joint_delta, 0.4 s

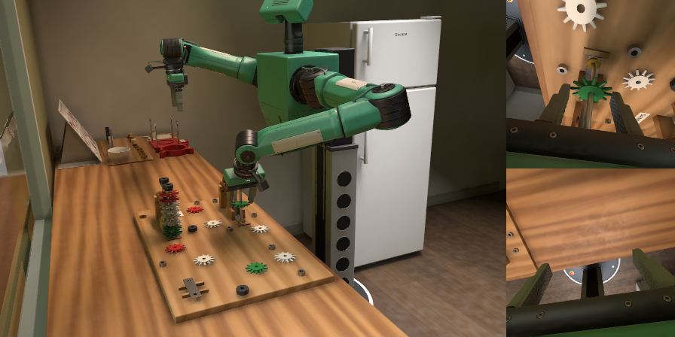R joints 108 32 -89 111 -72 94 -101, 493 -86 310, 0 0 -100, 0 -100 0, 110. L joints 69 91 -86 118 -72 63 -68, 411 408 90, 1 -45 -89, 100 5 -2, 55. Torso joints 681. Base. Camera 768 1620 580, -30 -91 -30, -94 33 -4

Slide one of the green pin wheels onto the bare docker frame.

L457478474476478442479515 B500500500
